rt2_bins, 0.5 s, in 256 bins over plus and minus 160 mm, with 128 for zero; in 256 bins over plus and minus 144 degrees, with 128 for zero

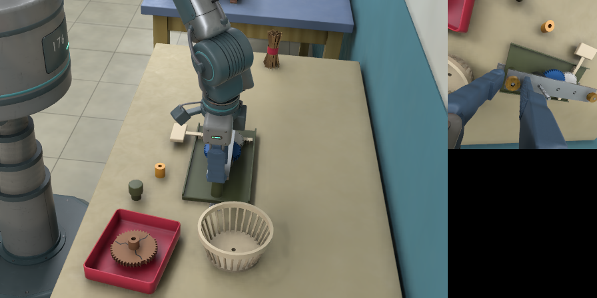R 575 -298 82, 0 19 -98, -3 98 19, 34. Camera 656 -1173 771, -7 80 -60, 99 12 5

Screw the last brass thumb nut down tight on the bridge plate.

0 118 119 129 128 128 185 157
